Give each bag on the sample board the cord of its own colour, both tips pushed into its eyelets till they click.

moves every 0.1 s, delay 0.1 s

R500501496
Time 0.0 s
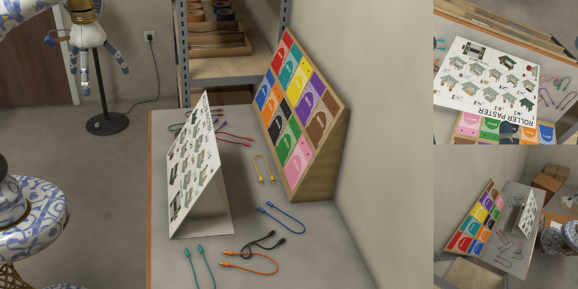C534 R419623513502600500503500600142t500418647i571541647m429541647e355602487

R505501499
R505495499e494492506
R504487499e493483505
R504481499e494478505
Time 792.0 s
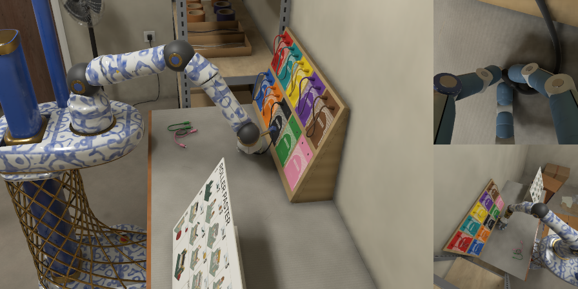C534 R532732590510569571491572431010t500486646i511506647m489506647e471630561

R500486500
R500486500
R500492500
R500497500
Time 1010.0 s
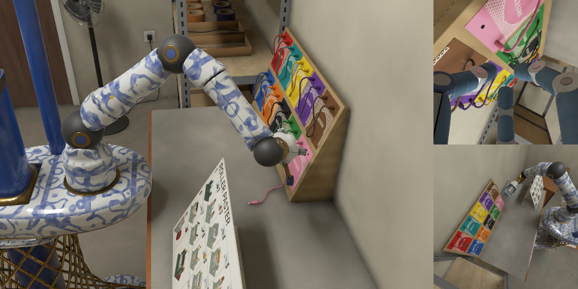C534 R551681515535550579409499541022t500481647i516509647m484509647e467601501

R493498498
hold
hold
B500503500
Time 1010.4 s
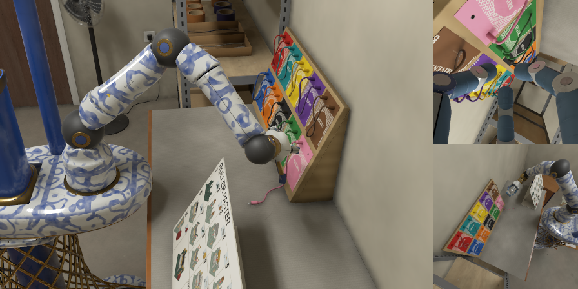C534 R547680515534550579408499540022t500481647i516509647m484509647e464598501

B500513499
B499525499
B498535500
B499542499
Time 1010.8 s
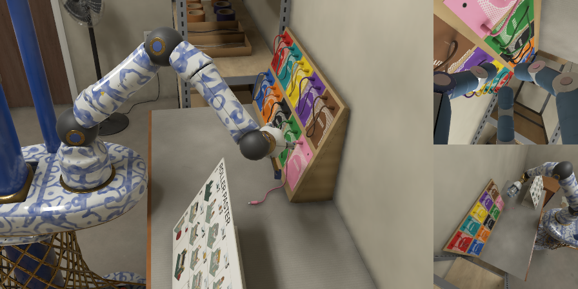C534 R542677519534550580408500540022t500481647i516509647m484509647e465600507

B502543498
B501538498
R497497499 B499529499
B499517499
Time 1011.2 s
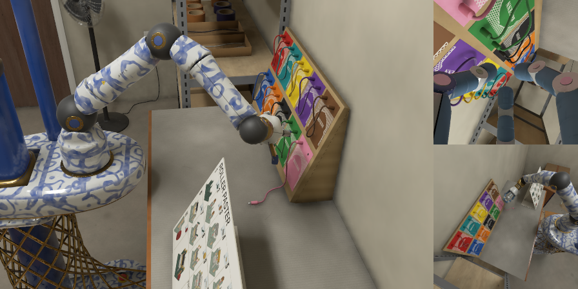C534 R544680538534551579408499540022t500481647i516509647m484509647e466603524

R501500499
hold
hold
hold
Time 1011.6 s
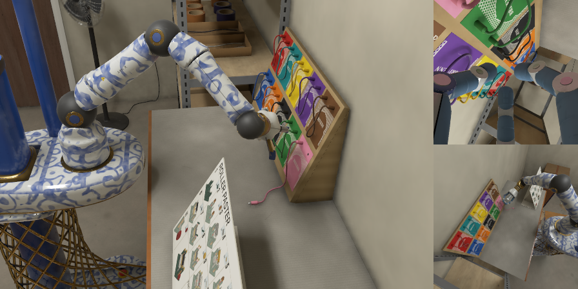C534 R543680541534551579408499540022t500481647i516509647m484509647e465603528

hold
hold
R494501496501505501500
R488502493502513504500
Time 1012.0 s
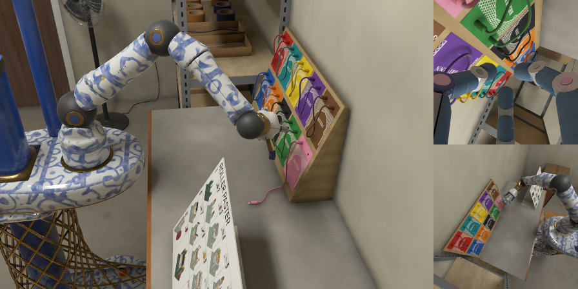C534 R543680541534551579408499540022t500481647i516509647m484509647e465603528

R482502490504528508500
R479502489505540512500
R477502489504539512500
R478503488501533511500
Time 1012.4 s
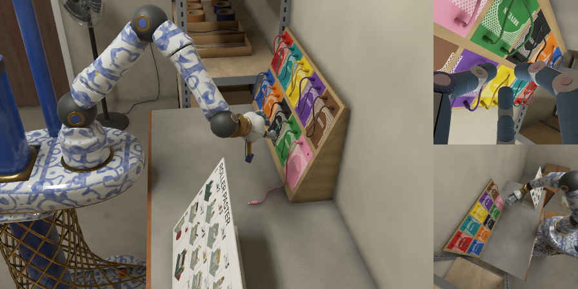C534 R537681537557551564432486572022t500481647i517509647m484509647e454592531

R480504487499528511500
R480503488498526511500
R481503489498525511500
R484505489498524511500
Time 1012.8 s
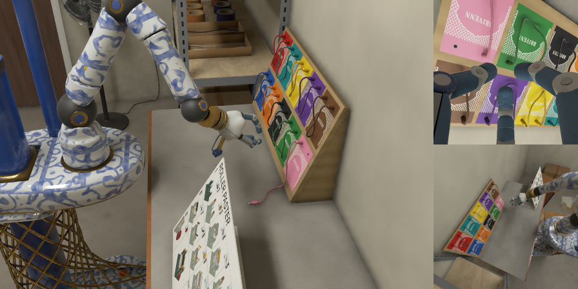C534 R528683530571562534474478594022t500481647i517509647m484509647e438582534

R490508490497522512500
R496510491496521512500
R501509494496517510500
R504508497497512508500
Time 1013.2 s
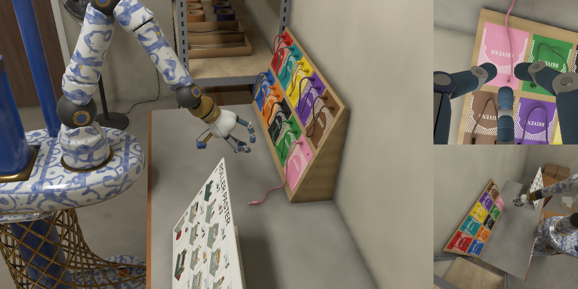C534 R522687525566575507511480597022t500481647i517509647m484509647e431578536

R505509496497510507500
R504510496497510506500
R507511496498513507500
R510513494498517510500
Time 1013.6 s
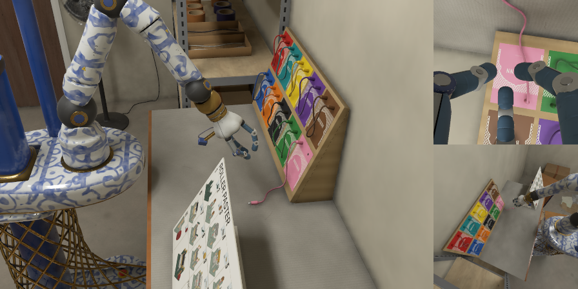C534 R524691523558581493530487594022t500481647i517509647m484509647e434579533

R511517493499521513500e529516479
R511520495501524514500e534521488
R511520494502525514500e536525493
R511520492504526514500e537529493
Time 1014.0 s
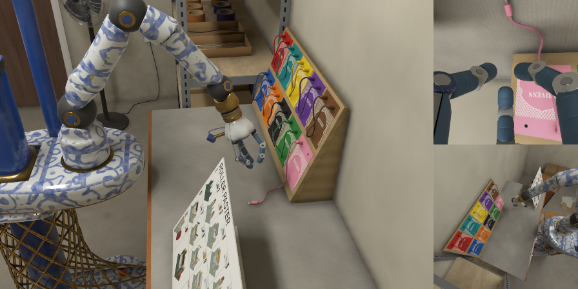C534 R528699519537590477560496580022t500481647i517509647m484509647e446586524

R512521492505527514500e536533491
R512521492507528514500
R511522491509529515500
R510522491512531517500
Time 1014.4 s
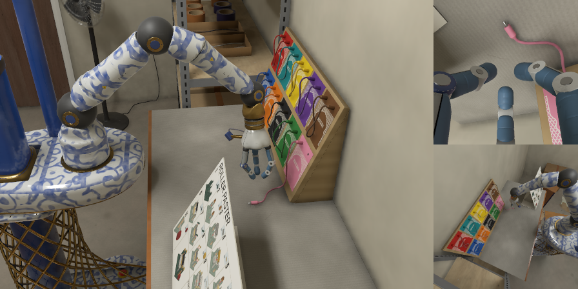C534 R532708516505597476587508549022t500481647i517509647m484509647e463601520

R507520494513527516500
R504517497508516510500
R501512498503507504500
hold
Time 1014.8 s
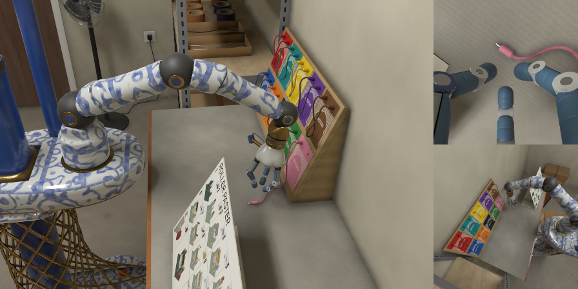C534 R534717514477597495596524516022t500481647i517509647m484509647e475621513

hold
hold
hold
R500500500
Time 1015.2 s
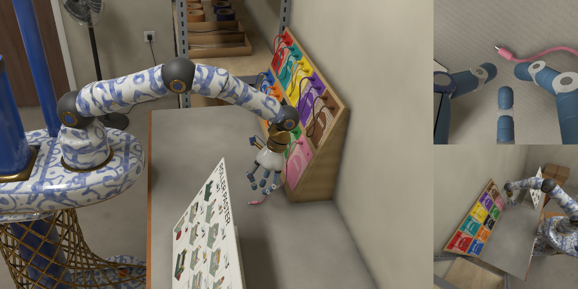C534 R534719514476597496596524514022t500481647i517509647m484509647e476623513

hold
R501500501
R502499501
R501499501
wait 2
R496512500500500506500
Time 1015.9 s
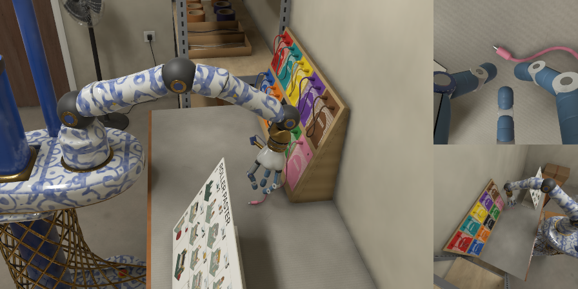C534 R534718514476597496596524515022t500481647i517509647m484509647e476623513

R492524500499500512500
R492529500498500514500
R492526500498500512500
R493520500499500507500
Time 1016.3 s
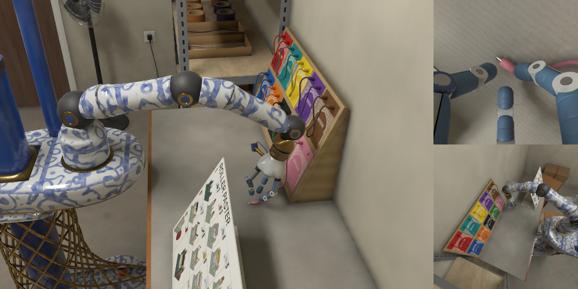C534 R532727514462592495591538514022t500481647i517509647m484509647e480636515

R495514500
R497507500
hold
hold
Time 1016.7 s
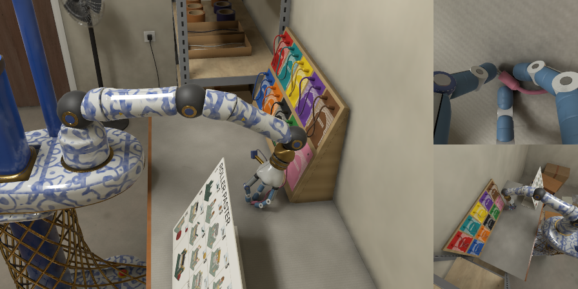C534 R529732514457590494589544514021t500481647i516508646m484508646e482644516

Rt500497500i488494498m512494498
Ri489495499m511495499
Rt500497500i492497500m508497500
Ri496502501m504501501
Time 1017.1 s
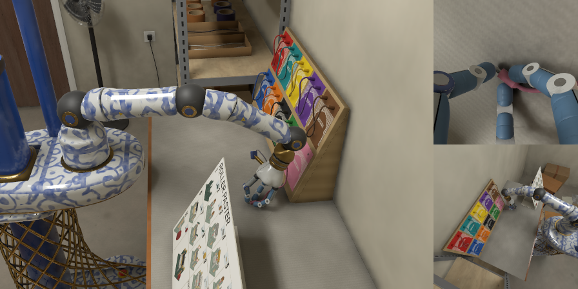C534 R529733514457590494589544514015t500479647i511504646m489504646e482644516

Rm504502500
hold
Ri497503500
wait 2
R501500499500496501500
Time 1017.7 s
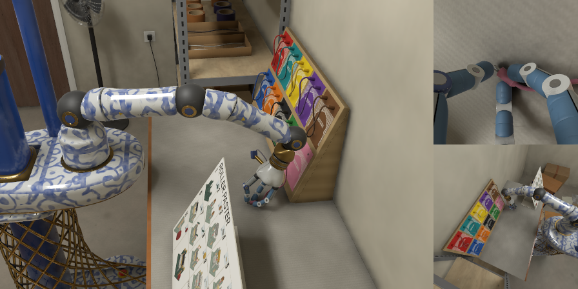C534 R529733514457590494589544514015t500477647i511504648m489504648e482644516

R502498498499491502500
R504497496498483504500
R505496494498476506500i495499499m505499499
R506497493497472506500i492496498m506498499
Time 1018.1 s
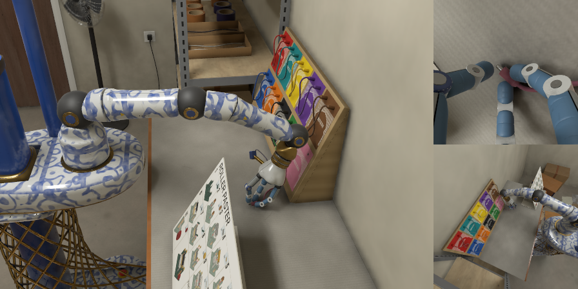C534 R531731512455588484582548530017t500477647i512507649m489506648e483647519

R506499492496469506500i491495497m508497498
R506500491495466506500i490496497
R506500491493464506500m509498497
R506499491492464505500
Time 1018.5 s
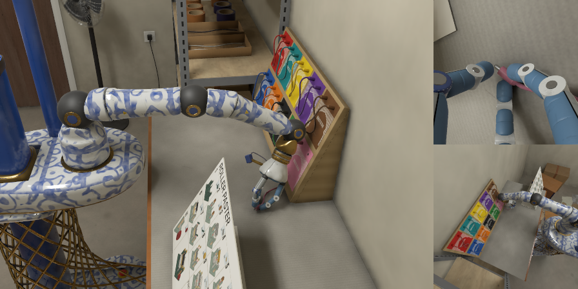C534 R533731508461582458555557561015t500477647i511504650m489504650e483649526

R505500492493465504500
R505500492493466503500e494470510
R504501492493469501500
R502502493494473500500
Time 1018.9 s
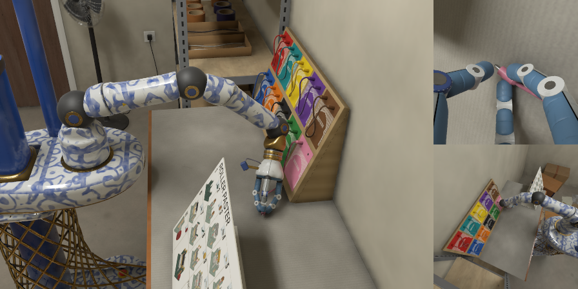C534 R537731503486574434515567573014t500477647i510504650m489504650e481638532

R501503495495478500500
R501503498497488500500
R500504499499496500500
hold
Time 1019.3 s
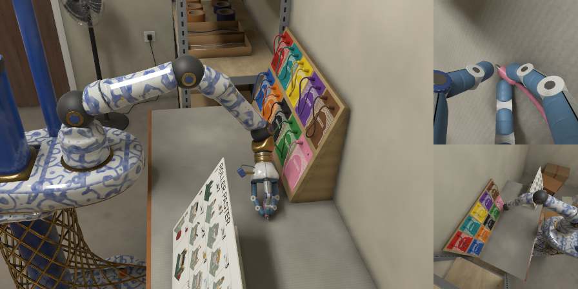C534 R538732501504570428496572570014t500477647i511502650m489504650e479631535

hold
hold
hold
hold
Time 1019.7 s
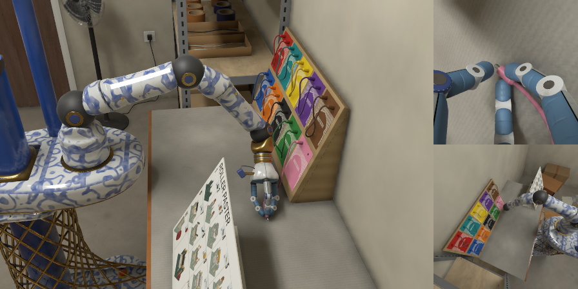C534 R538733501504570428495572569014t500477647i510501649m489503650e479631535

Rt500504500i507504501m495503501
Ri510506501m492505501
Ri509506500m490506501
Ri508505500m490507501
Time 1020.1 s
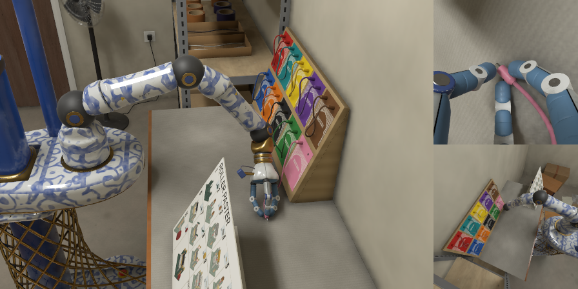C534 R538733501504570428495572569017t500481647i515504649m486504649e479631535

Ri506505501m491507502
Ri503504503m494507503
Ri497501502m500505503
Ri490498501m508502502
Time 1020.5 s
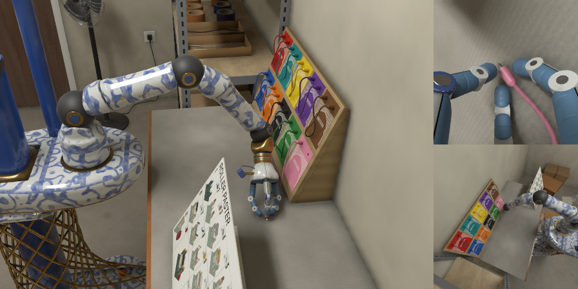C534 R538732501504569428496572569023t500481647i519505649m482506649e479631535

Ri489498500m513501500
Ri488497499m514502500
hold
Ri508503499m494503499
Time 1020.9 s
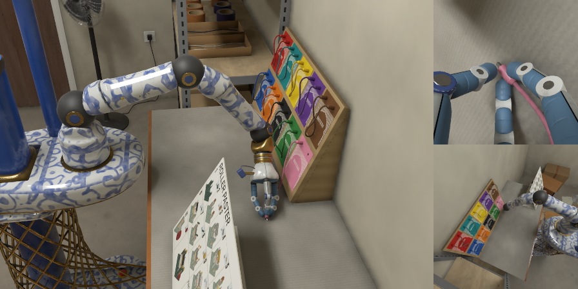C534 R538733501504570428496572569012t500481647i512502651m489503651e479631536

Ri510504500m491505500
Ri510504500
Ri509506499m491506499
Ri505506499m492507500
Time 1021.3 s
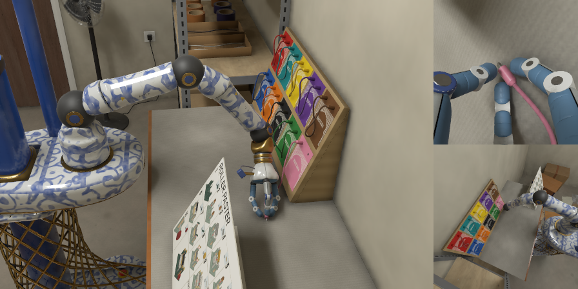C534 R538733501504570428496572569020t500481647i519504650m485504650e479631535

Ri501505500m495506501
R500498500i499501501m500501502
R500495500i498498502m502498502
R501496499500501499500t500499500i500498501m502498501
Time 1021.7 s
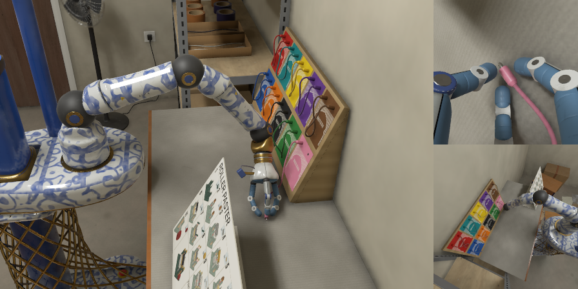C534 R538732501504570428495572569024t500481647i521507649m481507649e479631535

R501498497499502499500t500495500i503503499m498502498
R500500497499503500500t500497500i500504498m498504498
R500501498499502500500t500499500i498504498m499504498
R500502499499501500500t500503499i497502498m501503498
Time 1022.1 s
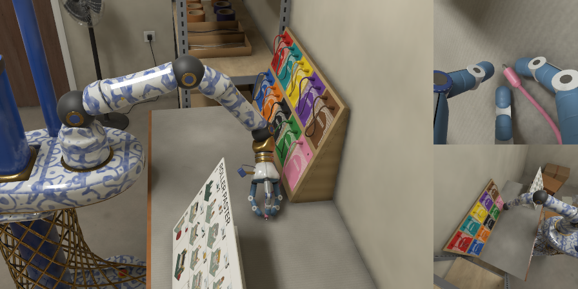C534 R538731500502569428498572569027t500478647i521508648m481508648e479631535

R500504499t500503500i497501499m502501499
R500505499
R500504500t500501500i499501500
R500504500m500502500
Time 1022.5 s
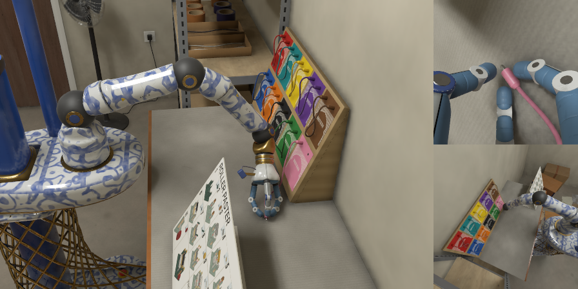C534 R538733500502568427499573568022t500481647i517507647m483507646e480633535

Ri499504500
Rm500505501
R500502499i499506501
Rm500506502
R500503499i498507501m500506502
R500504498i498507501m500507502
Ri498508501
Rm499508502
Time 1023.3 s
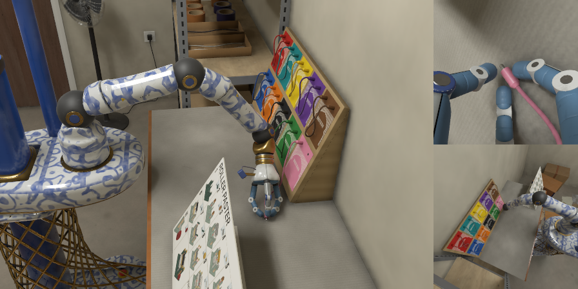C534 R538733500502568427499573568021t500481647i517507646m484507646e480634536

Ri498509501
Rm499508502
Rt500506500i492498501m507498501
Ri485495496m514494496
Ri487496496
Rt500501500i493500498m508500498
R499501499i495503500m507502499
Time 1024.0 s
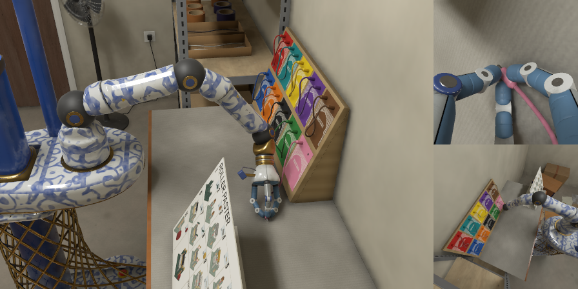C534 R538734500502568427499573568007t500486647i510503645m490502645e480634535

Ri494502500m508501499
Rm509500498
hold
hold
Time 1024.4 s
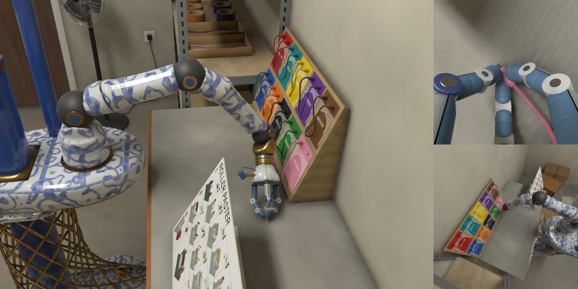C534 R538733500502568427499573568007t500486647i511503647m490502647e480634535

hold
hold
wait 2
R500499499
R500495499
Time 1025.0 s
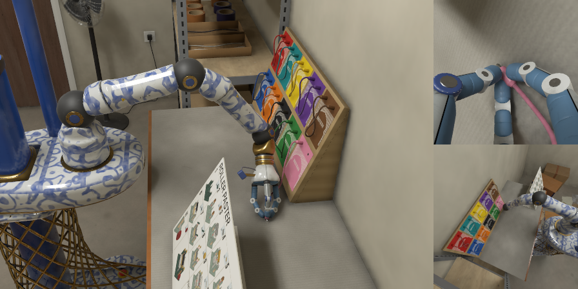C534 R538733500502568427499573568008t500486647i512503647m490502647e480634536

R499491500
R499488502
R500487503
R500487502
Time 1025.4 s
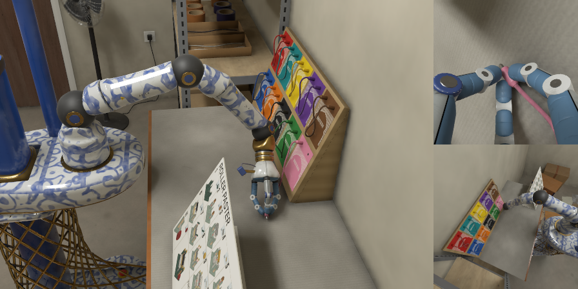C534 R538729500502568427499573568009t500486647i512505648m490503648e479631535

R500492501
hold
hold
hold
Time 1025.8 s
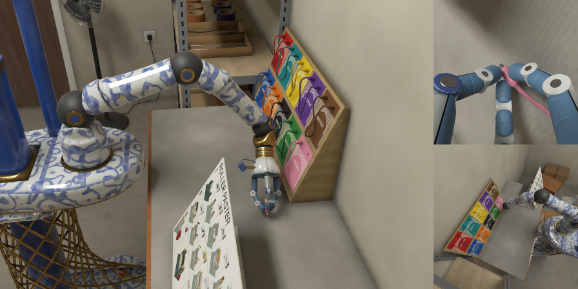C534 R538727501502568427498573568009t500486647i512505648m490503648e478628536

R503492502506494501500
R507484505513487502500
R508479506517482501500
R510476506519479500500
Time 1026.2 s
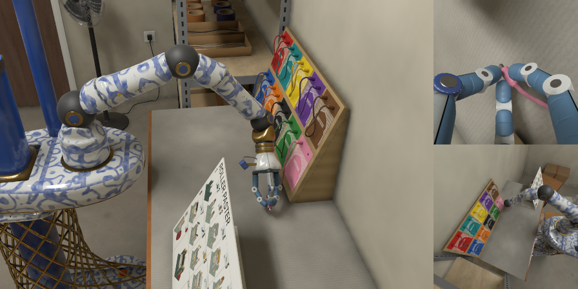C534 R540722502510577437488564576009t500486647i512505648m490503648e476622532

R511475507520477500500
R511474507520476499500
R510475508519475497500
R510475509518475495500
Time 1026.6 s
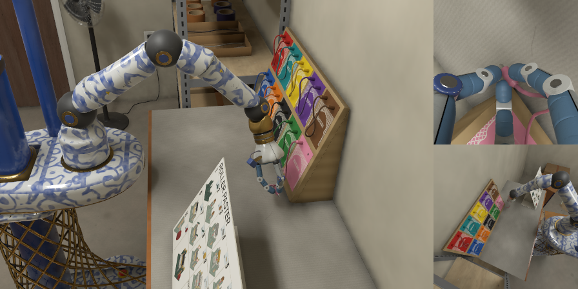C534 R546712507528591468459541582009t500486647i512505648m490503648e466606517

R509476510518475493500
R508477511518474492500
R508477513517474491500
R508478514516475489500
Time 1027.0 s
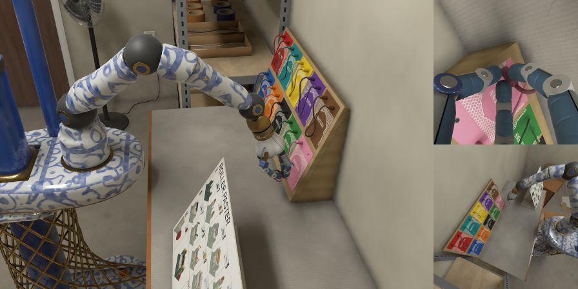C534 R550701513542590505433527569009t500486647i512505648m490503648e457601496

R508478514516476487500
R509479513516477486500
R514483512514480487500
R519489510512485489500
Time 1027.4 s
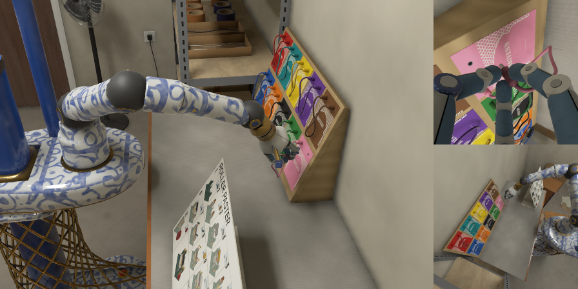C534 R554691520550577540417529548009t500486647i512505648m490503648e450613473

R519498507507491493500
R515504503503497497500
R508504502
hold
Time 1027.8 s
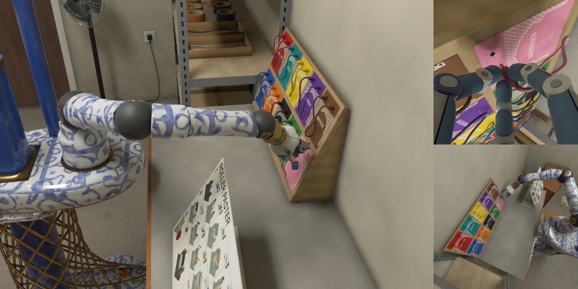C534 R561690523551569552415532541009t500486647i512505648m490503648e453628466

hold
R500500500
hold
hold
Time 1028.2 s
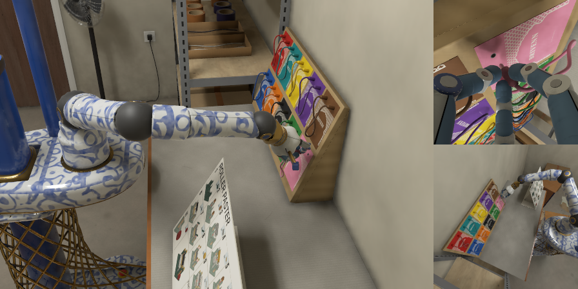C534 R561690523551569552415532541009t500486647i512505648m490503648e453629466

hold
R501500498
R502500496
R504500497501499501500
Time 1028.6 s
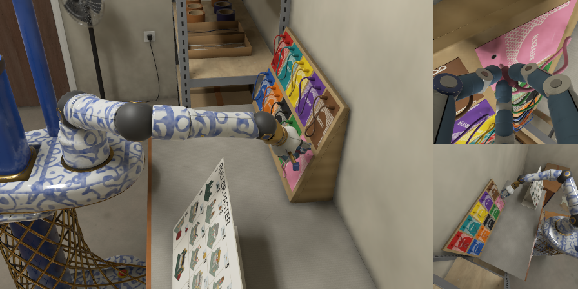C534 R561690522551569552415532541009t500486647i512505648m490503648e453629466

R505501498
R504501499
hold
hold
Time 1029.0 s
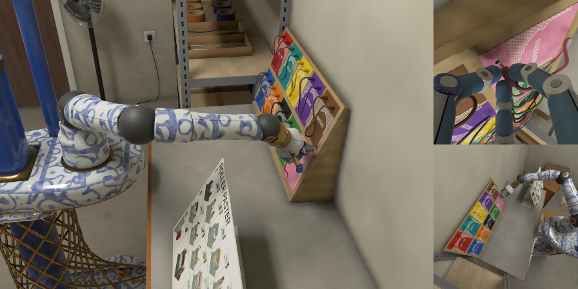C534 R563691522550569553414531541009t500486647i512505648m490503648e455632466

hold
R502500501
R503500501
R503501502
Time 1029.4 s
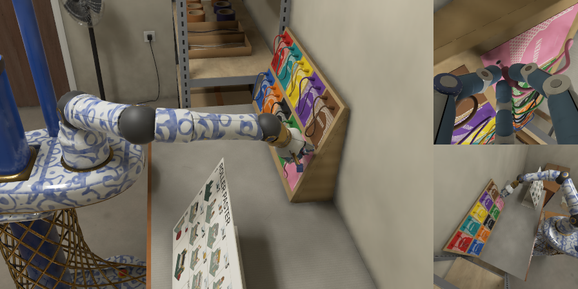C534 R564691522550569553414531541009t500486647i512505648m490503648e455632467

R503501502
R503501502
R502501503
R502501502
